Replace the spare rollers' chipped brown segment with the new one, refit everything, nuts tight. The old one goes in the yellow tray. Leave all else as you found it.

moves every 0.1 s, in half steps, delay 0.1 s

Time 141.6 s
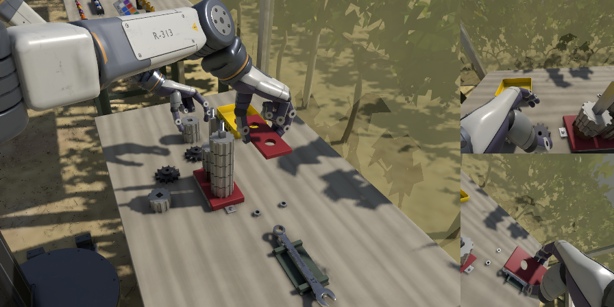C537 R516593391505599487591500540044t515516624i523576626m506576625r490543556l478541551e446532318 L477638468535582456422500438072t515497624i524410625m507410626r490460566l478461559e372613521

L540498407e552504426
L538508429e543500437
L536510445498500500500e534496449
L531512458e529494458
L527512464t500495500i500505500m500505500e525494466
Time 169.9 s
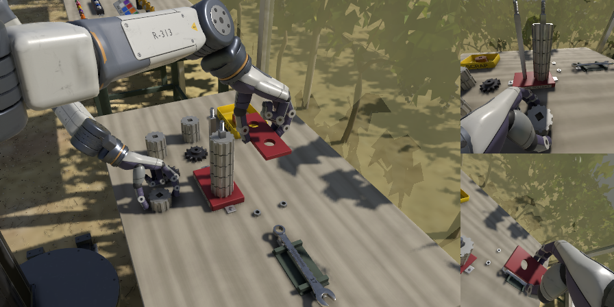C537 R516593391505599487591500541044t515516624i524576625m506576625r490543556l478541551e446532318 L458662420532582452417500444066t515494625i523412626m506414626r490460566l479461560e370622494

Lt500496500m500505500
Lt500496500i500503500m500505500
Lt500496500i501503500m500506500
Lt500496500i501503500m500506500
Lt500501500i500504500m500501500
Li500504500
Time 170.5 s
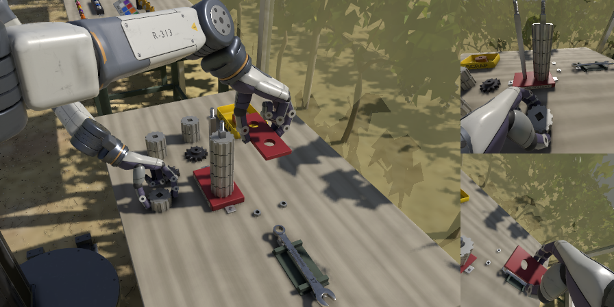C537 R516593391505599487591500540044t515516624i524576625m506576625r490543556l478541551e446532318 L458662420532582452417500444056t515490625i524417626m506421626r490460566l479461560e370622494

Li500504500m500500499
Li500505500
Li500506500
Li500506500
Lt500494500i500503500m500503500
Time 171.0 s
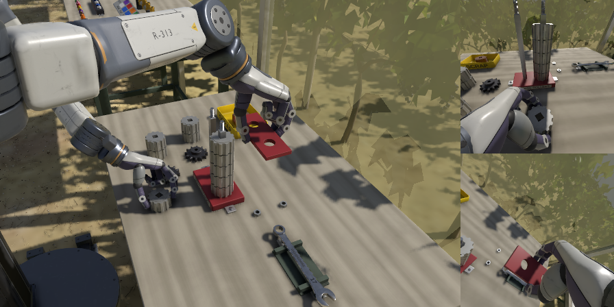C537 R516593391505599487591500540044t515516624i524576625m506576625r490543556l478541551e446532318 L458662420532582452417500444054t515491625i524424626m506421625r490460566l479461560e370622494

Lt501483499i499506499m500507499r500499498l500499498
Lt502473496i498511497m500511497r500500497l501500497
Lt502473495i498512497m499511497l501499497
Lt502472495i499515497m499514497r500500497l501499497
Lr500500497
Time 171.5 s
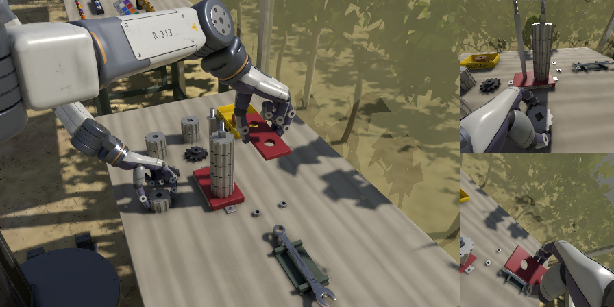C537 R516593391505599487591500540044t515516624i524576625m506576625r490543556l478541551e446532318 L458662420532582452417500444050t515488624i523424625m506422625r490460563l479460557e370622494

Ll500500498
Lr500500497l500500498
hold
Lt501472495r500499497l500499498
L500486502e507498507
L500462502e511496509
L506434502500502500500r499499499l500499498e519492514
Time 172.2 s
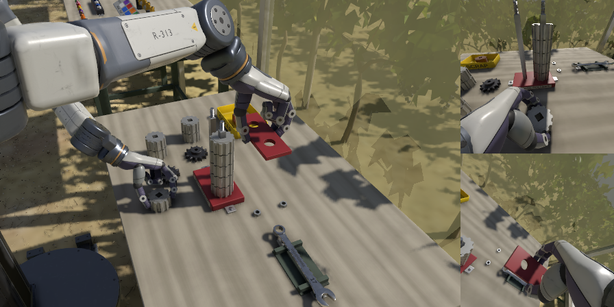C537 R516593391505599487591500541044t515516624i524576625m506576625r490543556l478541551e446532318 L458662420532582452417500444050t515488625i524424625m506423625r491459558l479459553e370622494

L513410507500508500500e528486520
L521396516500512500500e540480527
L526388520500516500500t503472495i498514497m500514496r500499499e548472532
L530386520502518500500e556466531
L532384521502518500500e560462529
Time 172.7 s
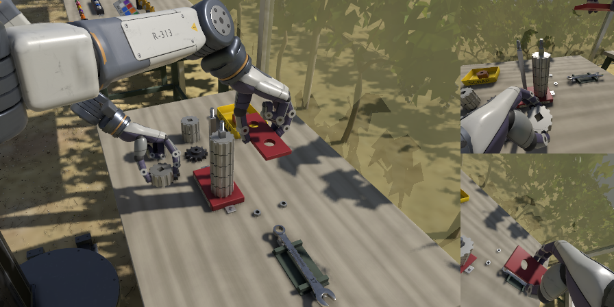C537 R516593391505599487591500541044t515516624i524576625m506576625r490543556l478541551e446532318 L462637423528582450412500452050t514488624i524424625m506423625r490458556l478458551e381617502

L532386521502518500500e562458527
L530384520500518500500e562454525
L532386523500518500500e563450521
Rt502521496i498489499m500490497 L534386523502518500500e563444519
L546396532502518500500e560440523
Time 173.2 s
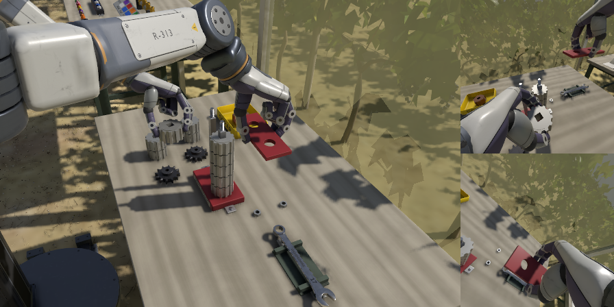C537 R516593391505599487591500540044t515516624i524576625m506576625r490543556l478541551e446532318 L469612427520583448407500464050t515488625i524424625m506423625r490458556l478458551e393608507

L563416543502520500500e552438530
L578452554502522502500
L589488561500520500500
L574518554500516500500
L545536536
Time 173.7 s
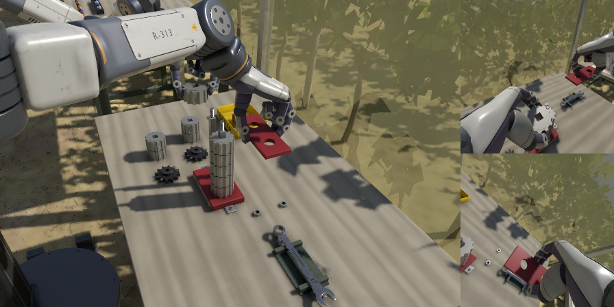C537 R516593391505599487591500540044t516516625i523576626m507576625r490543556l478541551e446532318 L485596438510584446402500481050t515488625i524424625m506423625r490458556l478458551e404594513

L519534514
L504520502
hold
hold
hold
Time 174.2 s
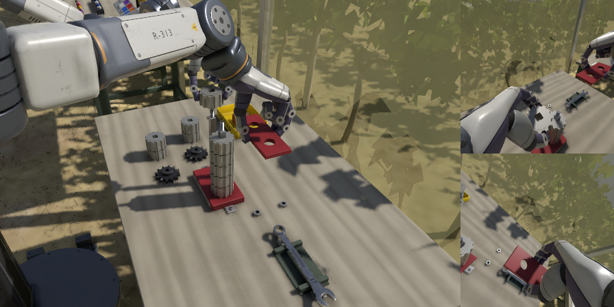C537 R516593391505599487591500540044t516516625i523576626m507576625r490543556l478541551e446532318 L491601443508584446401500485050t515488625i524424625m506423625r490458556l478458551e404594515

L500502500500502500500
L502504498502502502500
L502506498502502502500
L502508496502502502500
L502518498
L500528500
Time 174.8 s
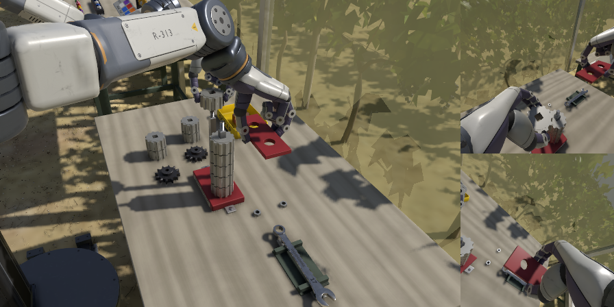C537 R516593391505599487591500540044t516516625i523576626m507576625r490543556l478541551e446532318 L491603442506584447401499486050t515488625i524424625m506423625r490458556l478458551e404594514

L500532502
L500534502
L500528500
L498522500
L500512500
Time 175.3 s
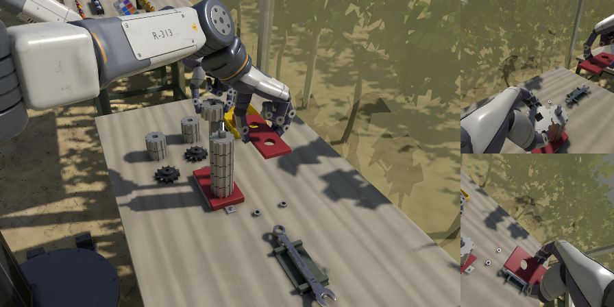C537 R516593391505599487591500541044t516516625i523576626m507576625r490543556l478541551e446532318 L492610442506584447401499487050t515488625i524424625m506423625r490458556l478458551e402597514

hold
Rt500521496
hold
hold
L500526502
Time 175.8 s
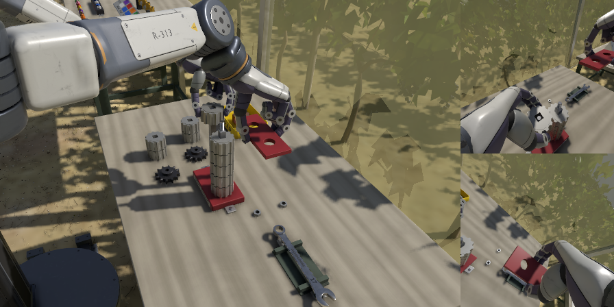C537 R516593391505599487591500540044t515516624i523576626m507576625r490543556l478541551e446532318 L492612442506585447401499486050t516489625i524425625m506423625r490458556l478458551e401598513

L500556502e484516501
L500586502e476524496
L500594500e477526492
L500600502t500472495r500499500
L500602502
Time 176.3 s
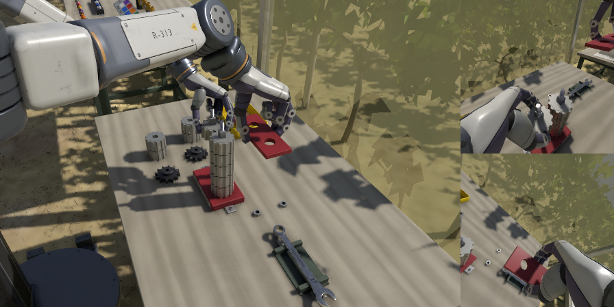C537 R516593391505599487591500540044t515516624i523576626m507576625r490543556l478541551e446532318 L491629442506585447401499487050t516489625i524425625m506424625r490458556l478458551e396603512

L502600500
L500598500
L500580500
L500564502
L500544502
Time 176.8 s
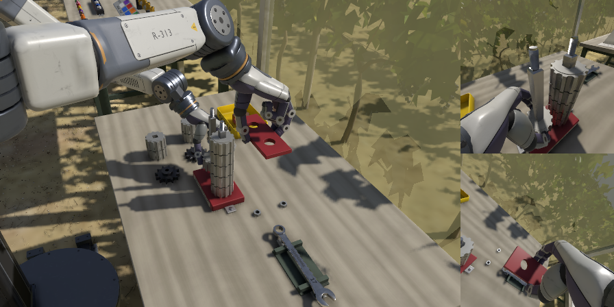C537 R516593391505599487591500540044t515516624i523576626m507576625r490543556l478541551e446532318 L491652442506584447401499487050t515489625i524425625m506424625r490457556l478458551e392608507

L500530502
L500516502
hold
hold
Lt501478497i499510499m500510498
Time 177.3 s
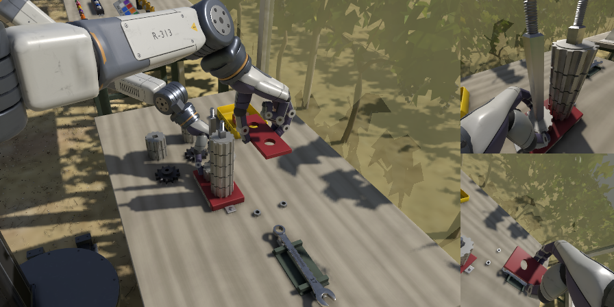C537 R516593391505599487591500541044t515516624i523576626m507576625r490543556l478541551e446532318 L491657442507584447401499486050t515489625i524425625m506423625r490457556l478458551e392609506

L500500500t500493500i499503500m500503500
Lt500501500i500499500m500499500
Lt500503500i500497500m500497500
L500498500t500505500i500495500m500495500
Lt500508500i500487500m500488500r500502503l500502504
Lt500505500i500489500m500491500r500503504l500501503
L500498504t500502500i500492500m500493500r500502506l501502506
L498492526m500497500l500501503
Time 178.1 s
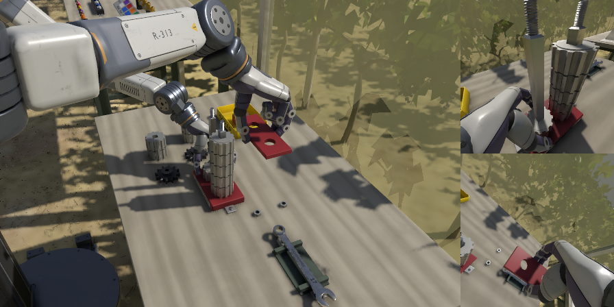C537 R516593391505599487591500541044t515516624i523576626m507576625r490543556l478541551e446532318 L492657442506585447401499486071t515498625i524412626m506412625r490459559l478459554e392609506

L492482552l500500503e488490547
L478468573500494500500r500500502l500500502e473492564
L462454577498488500500r500500502
L436444569498480500500r500500502l500500502
L413440557498472498500r500500502l500500501
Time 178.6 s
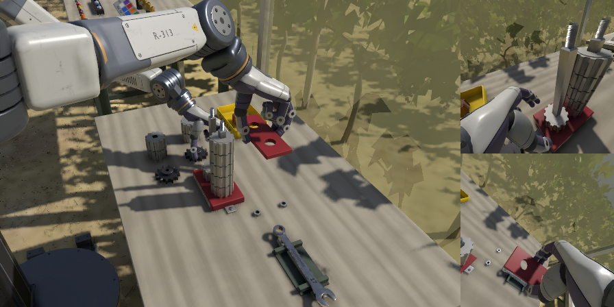C537 R516593391505599487591500541044t515516624i523576626m507576625r490543556l478541551e446532318 L488651455509584447402499483072t515497625i524410626m506410625r490460564l478460558e386608517

L398452552498468498500
L389468553496466498500l501501501
L385486555496466500500r500500501
L383498557496466500500e370514520
L383502557498468500500e368504518
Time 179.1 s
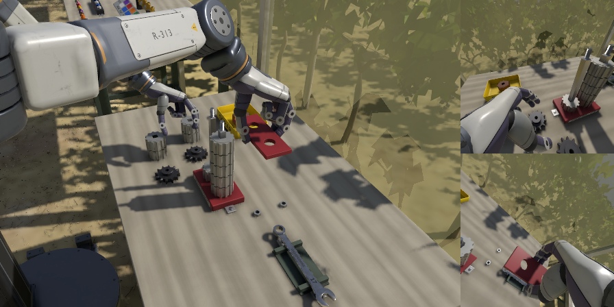C537 R516593391505599487591500541044t515516624i523576626m507576625r490543556l478541551e446532318 L464641469524583450410500457072t515497625i524410626m506410625r490460566l479461560e359615525

L390504551498470498500e375496512
L426516528498476498500e410500495
L463528505498484500500
Rt502521496i500489498m499490497 L491524493
hold
